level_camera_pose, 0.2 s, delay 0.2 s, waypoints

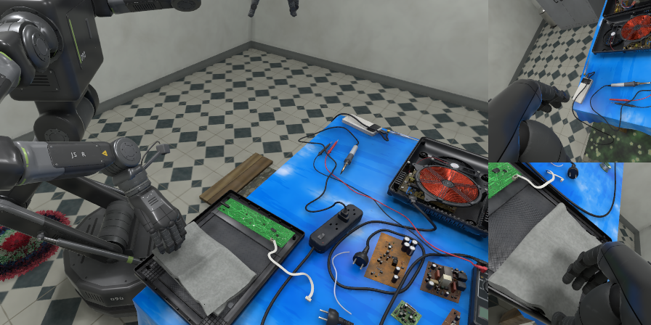R -178 606 469, 1 100 -2, 77 -2 -64, 36, tips 15 21 124, 21 72 125, 4 72 125, -12 73 121, -28 75 109. L 77 220 924, -1 100 0, -99 -1 -10, 96, tips 15 12 123, 21 -106 124, 4 -106 125, -13 -107 122, -28 -104 102. Camera 667, 0 63 78, 100 0 0
R455651367501600498577498436036t500500500i500500500m500500500r500500500l500500500 L519555481499600500401499490096t500500500i500500500m500500500r500500500l500500500

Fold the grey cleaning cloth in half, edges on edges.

R461654368490599507577512437037 L519555481500600500401500490096
